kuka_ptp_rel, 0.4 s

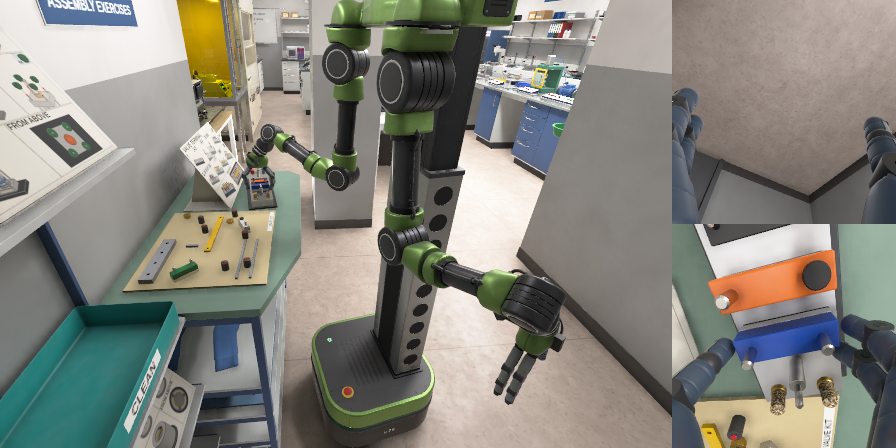R joints 48 -6 119 24 -80 145, 375 -477 68, 1 -1 -100, -99 17 -1, 82, tips 0 -49 146, 12 52 147, -12 47 147. L joints 100 0 110 -44 -108 -94, -60 576 50, -4 6 -100, -95 -33 2, 126, tips 0 75 145, 12 -74 147, -12 -74 147. Torso joints 673. Base. Camera 447 871 649, -26 -82 -51, -96 29 2

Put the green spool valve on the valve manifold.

R: PTP_REL {A1 0.06, A2 0.51, A3 1.36, A4 -0.09, A5 -1.73, A6 0.70}
R: GRIP(82.8)
R: SET_index({index_x 0.0, index_y -2.3, index_z 0.1})
